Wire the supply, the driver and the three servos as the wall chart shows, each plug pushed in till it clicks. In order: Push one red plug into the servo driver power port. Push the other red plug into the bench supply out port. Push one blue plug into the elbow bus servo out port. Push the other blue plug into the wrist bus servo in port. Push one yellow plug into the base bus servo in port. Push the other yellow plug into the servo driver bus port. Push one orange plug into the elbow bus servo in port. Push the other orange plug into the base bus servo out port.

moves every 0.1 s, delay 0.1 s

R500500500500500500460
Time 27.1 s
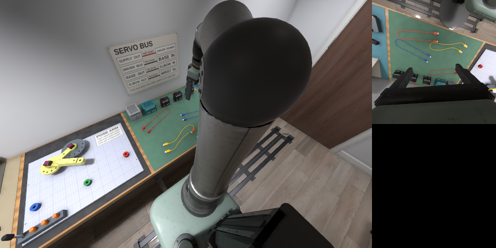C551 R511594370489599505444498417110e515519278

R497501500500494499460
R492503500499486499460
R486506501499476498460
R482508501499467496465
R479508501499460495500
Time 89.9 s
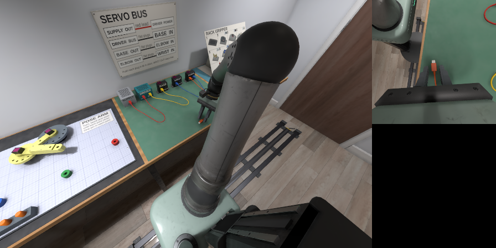C551 R522630357471590468427500568027e532525302

hold
hold
R500500500500500500473
hold
hold
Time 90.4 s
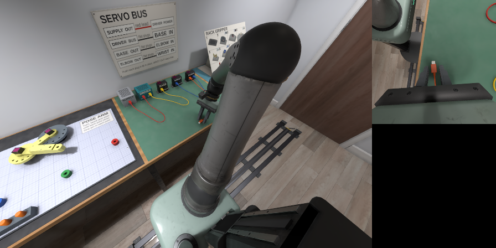C551 R521631357471590469427500568013e532525302

hold
R500498500
R499489501500504500500
R497479503500509500500
R491476510500514500500
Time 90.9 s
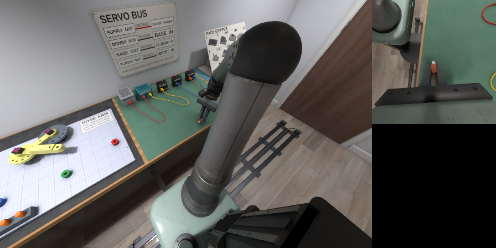C551 R521626357469591471432500573013e530524299

R484479518500519500500
R479487524500524500500
R475495528500529501500
R472499533500531501500
R470500536500531500500
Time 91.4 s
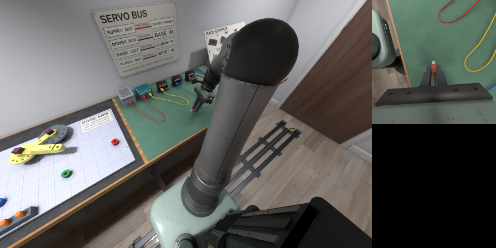C551 R509620371459590488473501596013e527523299

R469501537500531500500
R470501538501531500500
R470501538501531500500
R470501537501531500500
R470501538501531500500
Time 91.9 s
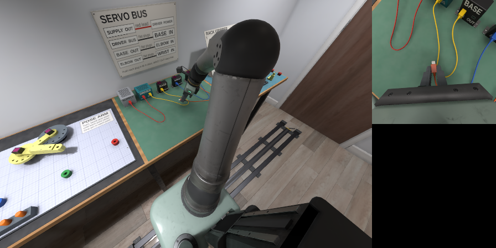C551 R492620392459590513532501595013e524525305

R471501537501531500500
R475501533501531500500
R479501529501530500500
R479504529500523500500
R478507530500514500500
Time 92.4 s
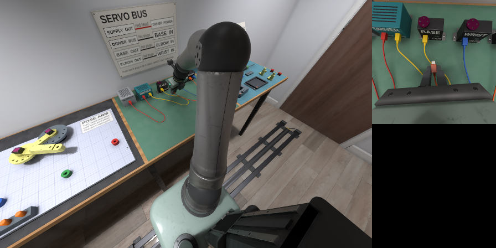C551 R479621410472590532576501564013e515528313

R481509526501508499500
R486508519501505499500
R493505510500503500500
R498501503
hold
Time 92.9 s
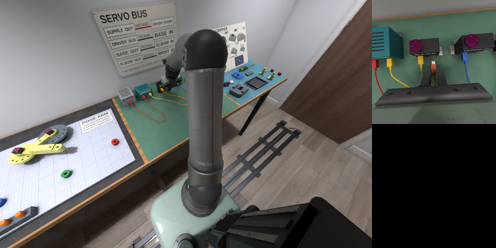C551 R473625419475590535582501557013e510532321

R500500500
hold
R499500502
R497500505
R496500506
R496500506
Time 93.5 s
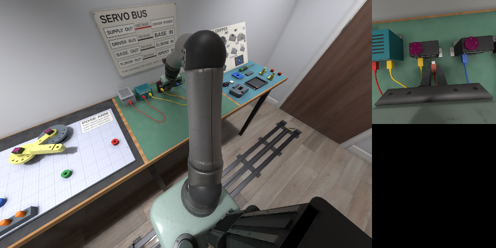C551 R472625421475591535582501557013e510533322

R496499505
R495500505
R495500506
R496499507
R495500507
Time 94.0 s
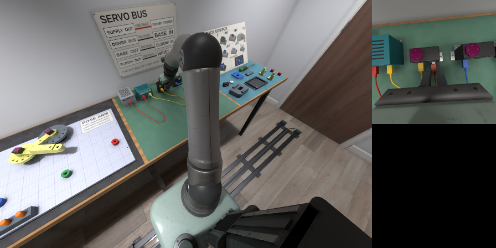C551 R470624423476591533582501557013e508534325

R494500507
R495500506
hold
R499500502502500501500
R500500500
